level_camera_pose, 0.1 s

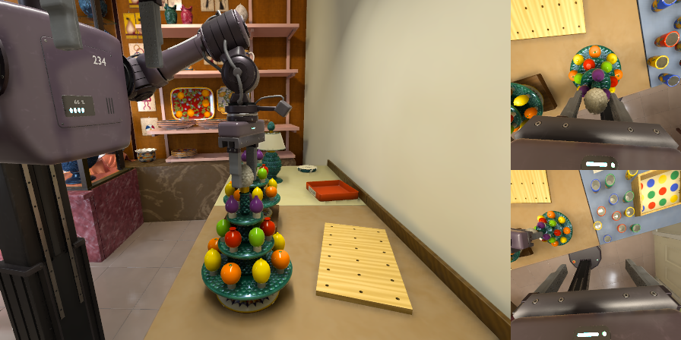R -145 -62 296, 0 100 0, -24 0 -97, 110. L -27 152 523, 0 100 0, -47 0 -88, 50. Base. Camera 1290, -1 25 97, 100 2 0
R464484324500600500476500403110 L493538381500600500453500412050 B500500500

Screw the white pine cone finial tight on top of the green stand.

L493538381500600500452500412014
